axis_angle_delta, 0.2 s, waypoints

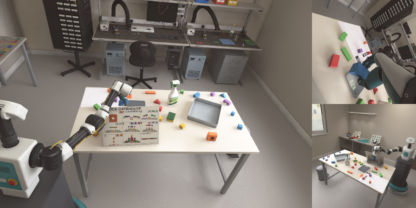R 726 -391 210, 17 -19 -97, 76 65 0, 30, tips 15 23 124, 24 68 125, 6 68 125, -10 43 56, -22 42 51. Base. Camera -519 -696 1256, 77 3 -63, 12 -99 10

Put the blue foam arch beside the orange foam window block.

position: 0.1 0.0 0.0; gripper: 1.6; thumb: 0.1 1.2 -0.3; index: 0.0 -0.6 -0.1; middle: 0.0 -0.6 -0.2; ring: 0.0 0.0 -0.1; little: 0.0 0.0 0.0
base: 0.8 -4.9 -0.3
